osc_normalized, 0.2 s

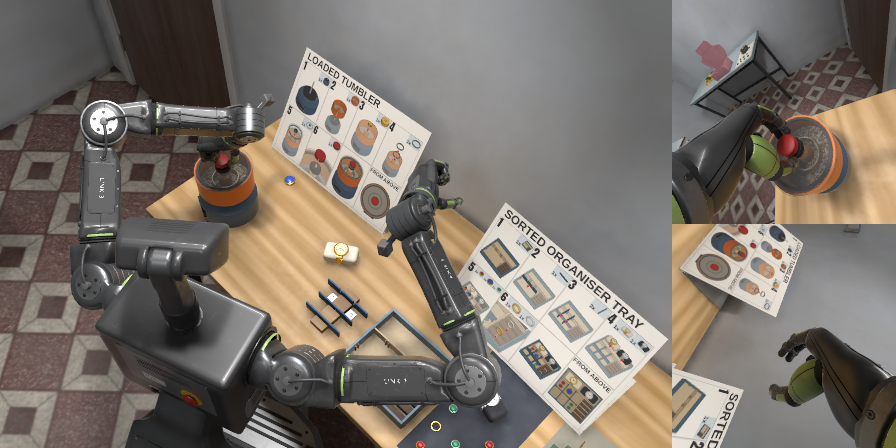R 499 -331 358, 64 -54 -55, 64 77 0, 46, tips 15 16 124, 24 77 125, 6 77 126, -10 40 66, -21 39 60. L 480 220 191, 1 3 -100, -4 -100 -3, 37, tips 15 -21 124, 24 -73 125, 6 -74 126, -10 -40 63, -21 -39 58. Base. Camera -410 -533 1522, 51 26 -82, 44 -90 -1

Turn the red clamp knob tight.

[0.001, 0.005, 0.001, 0.000, 0.000, 0.000, 0.05, 0.000, 0.000, 0.000, 0.000, 0.000, 0.000, 0.000, 0.000, 0.000, 0.000, 0.000, 0.000, 0.000, 0.000, 0.000, 0.002, 0.008, -0.002, 0.005, 0.004, 0.013, 0.24, 0.000, 0.000, 0.000, 0.000, 0.000, 0.000, 0.000, 0.000, 0.000, 0.000, 0.000, 0.007, 0.000, 0.000, 0.000, 0.000, 0.000, 0.000]
